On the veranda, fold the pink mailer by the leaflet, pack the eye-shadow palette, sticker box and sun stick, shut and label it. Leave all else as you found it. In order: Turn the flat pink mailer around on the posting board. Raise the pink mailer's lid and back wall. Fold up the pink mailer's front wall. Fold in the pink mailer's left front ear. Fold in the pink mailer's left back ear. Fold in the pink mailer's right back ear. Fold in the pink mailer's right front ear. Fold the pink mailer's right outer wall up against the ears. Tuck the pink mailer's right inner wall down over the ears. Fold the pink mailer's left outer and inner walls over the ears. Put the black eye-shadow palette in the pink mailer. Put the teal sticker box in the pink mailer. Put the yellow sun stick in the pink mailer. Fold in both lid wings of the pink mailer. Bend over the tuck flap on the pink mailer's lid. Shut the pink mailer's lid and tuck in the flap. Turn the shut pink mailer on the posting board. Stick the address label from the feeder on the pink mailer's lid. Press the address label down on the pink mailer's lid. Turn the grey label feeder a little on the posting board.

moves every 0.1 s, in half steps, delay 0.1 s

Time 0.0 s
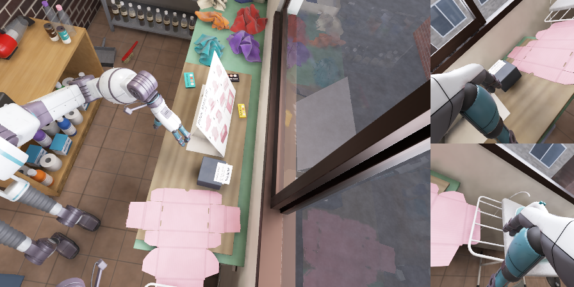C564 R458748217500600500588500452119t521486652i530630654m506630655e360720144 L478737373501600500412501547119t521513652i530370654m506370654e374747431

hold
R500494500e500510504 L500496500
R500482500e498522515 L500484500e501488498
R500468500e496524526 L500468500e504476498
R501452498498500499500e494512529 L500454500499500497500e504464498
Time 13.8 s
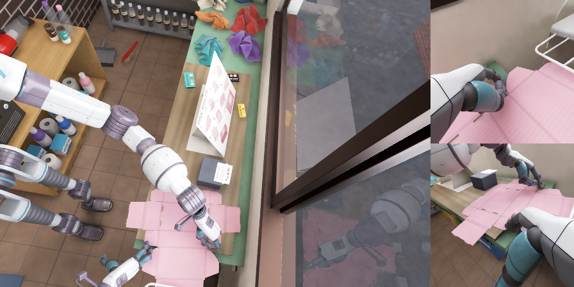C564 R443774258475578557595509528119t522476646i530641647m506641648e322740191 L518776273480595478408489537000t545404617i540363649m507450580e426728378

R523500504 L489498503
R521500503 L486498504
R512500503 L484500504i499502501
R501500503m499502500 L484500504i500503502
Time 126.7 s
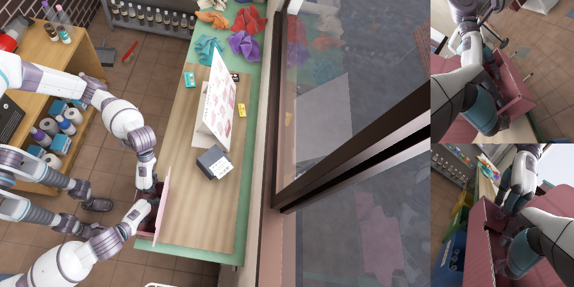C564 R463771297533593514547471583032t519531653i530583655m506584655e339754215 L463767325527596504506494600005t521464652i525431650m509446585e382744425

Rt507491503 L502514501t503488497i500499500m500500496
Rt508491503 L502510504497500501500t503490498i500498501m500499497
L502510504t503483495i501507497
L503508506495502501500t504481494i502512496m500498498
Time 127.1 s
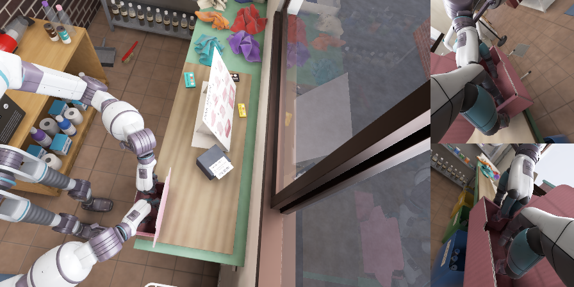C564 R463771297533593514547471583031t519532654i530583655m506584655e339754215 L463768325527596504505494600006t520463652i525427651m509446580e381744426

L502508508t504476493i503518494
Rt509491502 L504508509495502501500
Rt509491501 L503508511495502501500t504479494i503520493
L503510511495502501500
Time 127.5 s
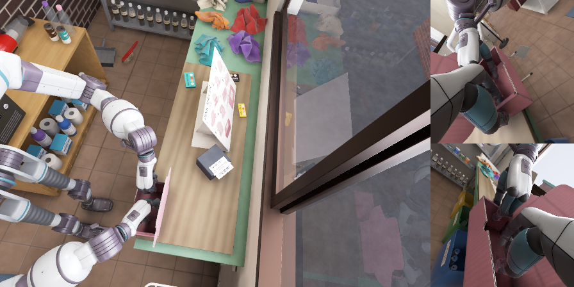C564 R463771296533593514547471583031t519532654i530583655m506584655e339754215 L463768326527596500506498600004t520459651i525426652m509444579e380744428

L504510514492504502500
Rt509491502 L503508518486504504500
L504506521480506502500
L504504521478506501500
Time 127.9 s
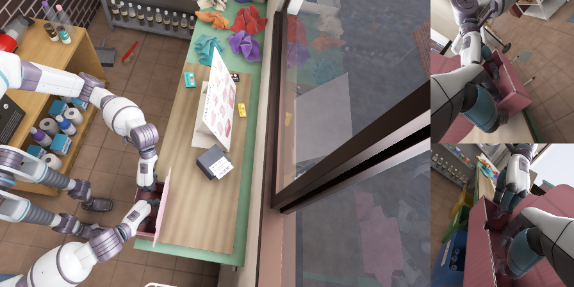C564 R463771296533593515547470583030t520533653i530583655m506584655e339754215 L463768327526596492509506599003t520457651i524425653m509444579e376743431

Rt508489502 L505502519473508503500t504483494i504524490
L504498516466510503500
Rt507487502 L504496514471508502500t505481494i505527489
Rt506486502 L504496509484504500500
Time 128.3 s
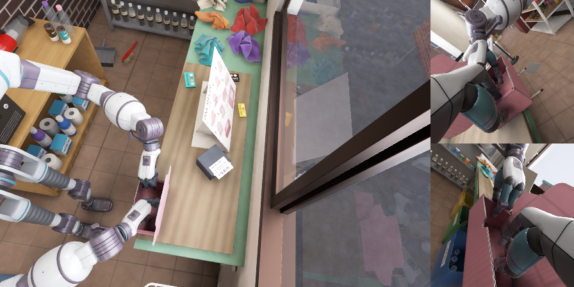C564 R463771297533593515547470583028t522535653i530583655m506584655e339754215 L463767329523593472514526596001t520456651i524425653m509444579e370744434

hold
Rt505485503 L501498503497500501500
Rt504485503 L501498503t502482494i503522490
hold
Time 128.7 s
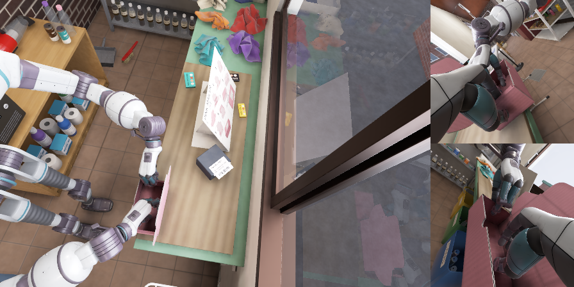C564 R463771297533593515547470583028t523535652i530583655m506584655e339754215 L463767330523592468515529595000t522455651i526430652m509444579e369744434

Rt504485502
Rt504484502 L502502501t502487496i503516494
Rt503484502 L502512501t502491498i502512496
L501520498t501495499i501508497
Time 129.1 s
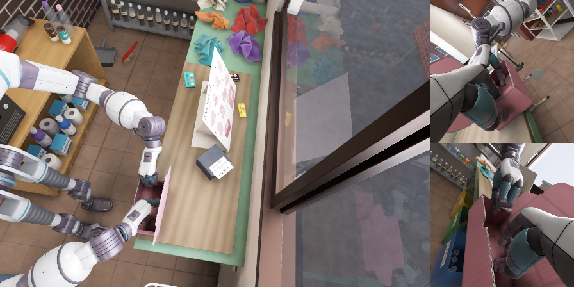C564 R463771297533593515547470583029t522534652i530583655m506584655e339754215 L463768330523592468515529594000t521454651i525430653m509444579e369744434

Rt503484503 L501526498t501499500i501505498
L501530498
Rt504483503 L504528498t502497500i501508498
L504524498i501508498
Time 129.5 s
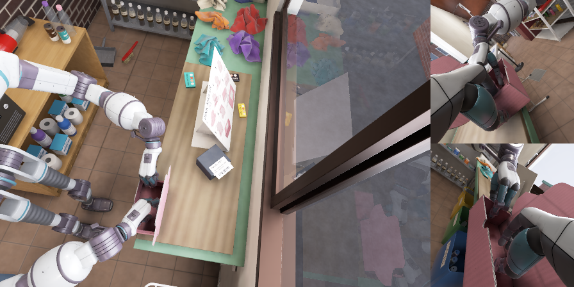C564 R463771297533593515547470583028t521535653i530583655m506584655e339754215 L463771329523592467515530594000t521456652i525430652m509444578e368745433

L503526499
L503528499t501493498i500503499
Rt504482503 L503528499
hold
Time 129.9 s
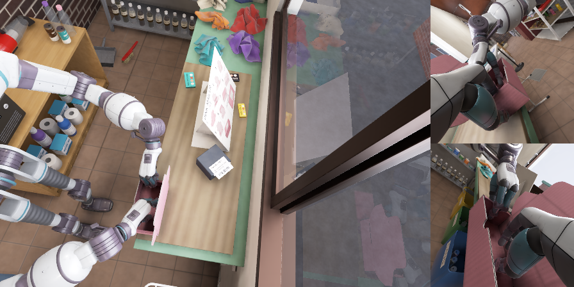C564 R463771297533593515547470583028t521535653i530583655m506584655e339754216 L463771330524592467515530594000t521455652i525429653m509443578e368745433

Rt504481502 Lt501494498i500503499
hold
Rt504480502 L504520498t502490497i501508498m500502501
L504508498t503486496i502511497e497506494
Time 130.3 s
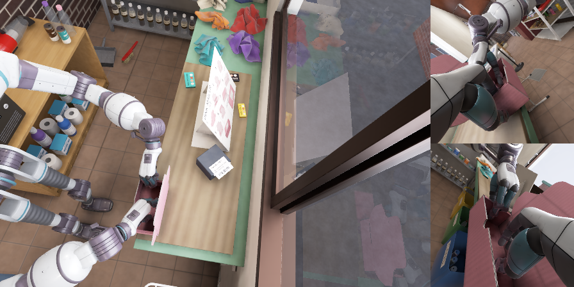C564 R463771297533593515547470583028t520535652i530583655m506584655e339754216 L463771330523592468515530594000t521455652i525429653m509443578e368745433

Rt505480503 L503502499i502512496
Rt505479503 Lt502485495i502512495
Lt502484495i502513496
hold
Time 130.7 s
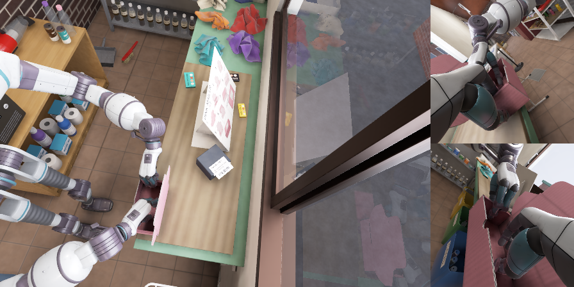C564 R463771297533593515547470583029t521534653i530583655m506584655e339754216 L463771330523592468515529594000t521455652i525430653m509444579e368745433

L504506498t502487496i502510497
L504510498t502490497i501507497
L502516497502500501500t502489497i501508497
L502522497t502487496i502510496
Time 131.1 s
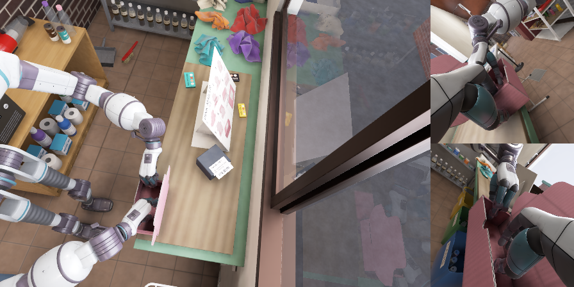C564 R463771297533593515547470583030t521533653i530583655m506584655e339754216 L463771330523592468515529594000t521455652i525430653m509444578e368745433

L502526497506500501500t502485495i502512496
L502532497511498502500i502513496
Rt504480502 L503536495515496502500t502485495
L502540492521494501500i502513495m500500501
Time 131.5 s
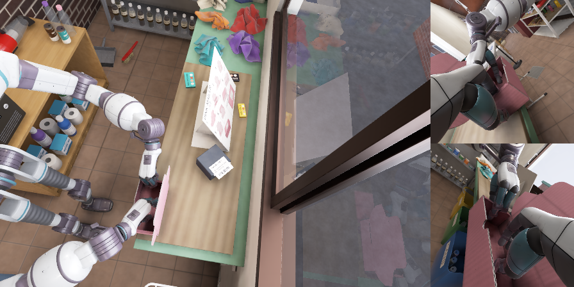C564 R463771297533593515547469583030t521533653i530583655m506584655e339754216 L463771329524593474513524596000t521454652i525430654m509444577e370745433

L502546492525494501500
L502550492527494502500
L504550493522496502500
L503550495
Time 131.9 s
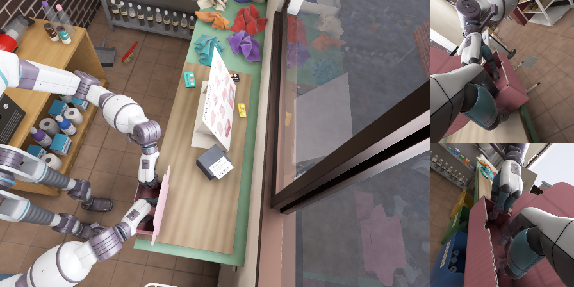C564 R463771297533593515547470583029t519534652i530583655m506584655e338754216 L463771329527596489509509599000t521454652i525431653m509444573e374744432

R505518499 L504544498
R505500499 L504534498
R506488494t506479503 L504524498
R507480488 L504512498
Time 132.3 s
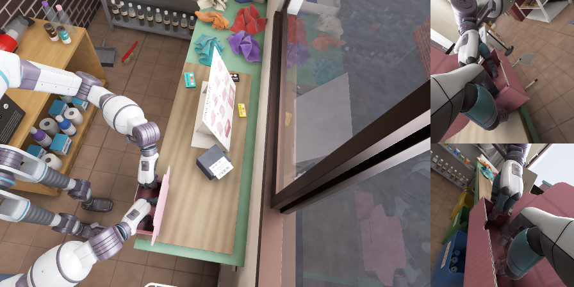C564 R463770297533593515547470583040t523523654i530583655m506584655e339754215 L463771329526596490509508599000t520455652i525431653m509444574e374744432

R508484479t503490501 L504508498
R507490472t499506500 L503508499
R514498476t497515499 L510508499
R525504489502502501500t497516498e513498505 L524508503502502501500
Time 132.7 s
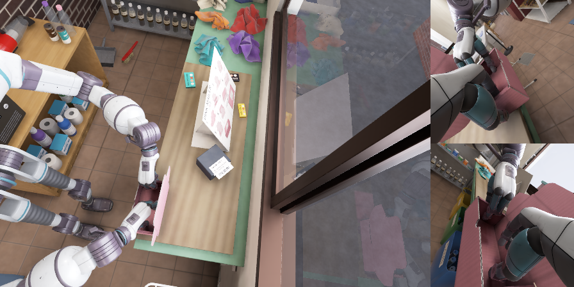C564 R464767292533593516547469583042t523522655i530583655m506584655e340752211 L464771329526596491509507599000t521455652i525430653m509444577e375744432

R535506500m499500500e522504518 L537508504502504501500
R536508505t499505499 L543508507t502487496i502510497
R536508505500504500500 L541508506499504502500t501491497i501507498
R536506505 L538508506t501489497i501509497e524498484
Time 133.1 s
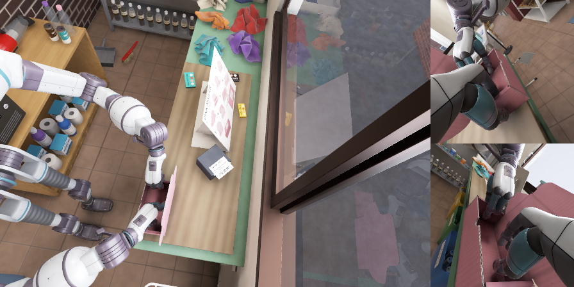C564 R471767293533593516548469582032t522532653i530583655m506584655e344752214 L471771329526596491511507599000t521454652i525430653m509444578e380743430

R520500505m500500499 L529508506t501494498i501505498
R498486503499502502500 L515508502t500499500i500501500
R479474504 L503506499t500501500i500499500
R475460504 L497504501
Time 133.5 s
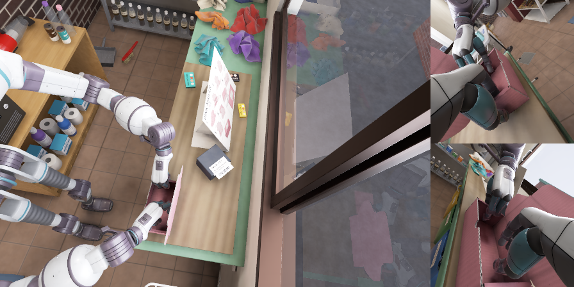C564 R473763293533593515550469581031t522532653i530583655m505584654e348752215 L477771330525596490512507599000t521456653i525429654m509444578e384742428

R477452503m500500501 L497498501t500501500i500499500
R483444501 L498490499i500499500
R487456502e506498497 L500486500t500505500i499495500
R493478500 L499488502t501509500i499491500m500499504
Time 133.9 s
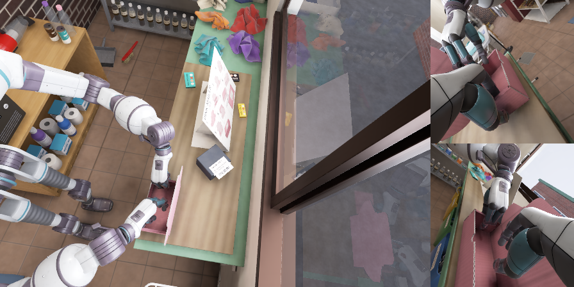C564 R470752294534593515550469581031t522532653i530583655m505584655e349751214 L477769330526596490512507599003t521458653i524426654m509444578e385742428

L497494501t501507500i499493501m500502508
R499504502 Lm500502510
Lt500501501m500500505
Lm499499504
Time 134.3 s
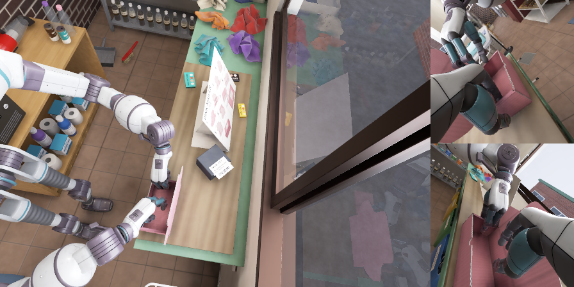C564 R469752294533593515550469581031t522532653i530583655m505584655e349751214 L476767330525596490512507599012t521465653i523419655m509445588e385741428

hold
Li500499500m500500503
Lm500500502
R498504499 L496502502m500500502
L495502501m500501502
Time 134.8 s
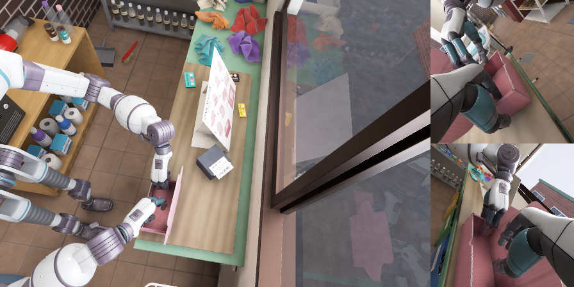C564 R469752294533593515550469581031t522532653i530583655m505584655e349751214 L476767330525596490512507599013t521465654i523418655m508445591e385741428

R498504499
hold
hold
L500480500t500501500
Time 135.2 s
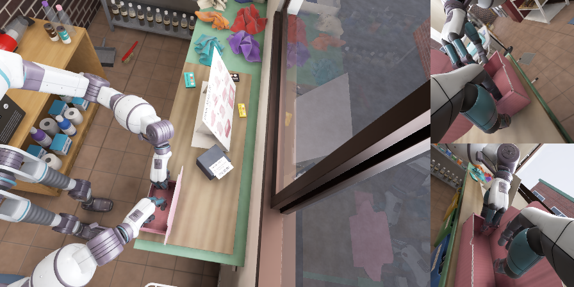C564 R469752294533593515550469581031t522532653i530583655m505584655e349751214 L476767330525596490512507599013t521465654i523418655m509446593e385741428

L498454503t500502500i499499500
L494432515500502500500t500505500i499495500
L485426529t500508500i499492500
L482418538t500510500i499490500e507474532
